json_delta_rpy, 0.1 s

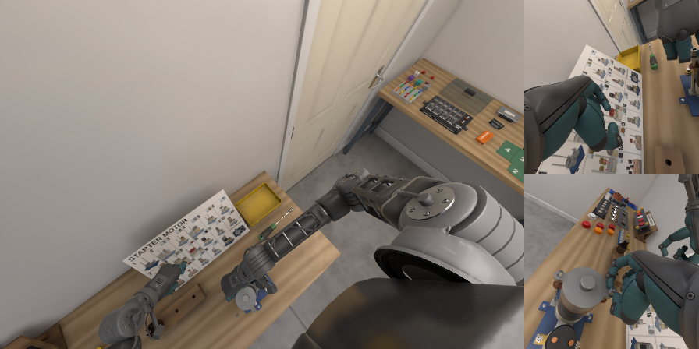R 232 50 198, -7 2 -100, 34 94 0, 0, tips 9 39 105, 26 54 108, 6 44 70, -10 41 62. L 401 161 232, 0 0 -100, -34 94 0, 13, tips 17 -27 106, 18 -67 108, 6 -44 74, -10 -40 66. Base. Camera 200 -46 1026, 28 -32 -90, -75 -66 0

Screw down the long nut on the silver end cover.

{"right": {"thumb": {"thumb_x": 0.8, "thumb_y": -1.8, "thumb_z": 0.8}, "index": {"index_x": 0.2, "index_y": 1.3, "index_z": 0.0}}}
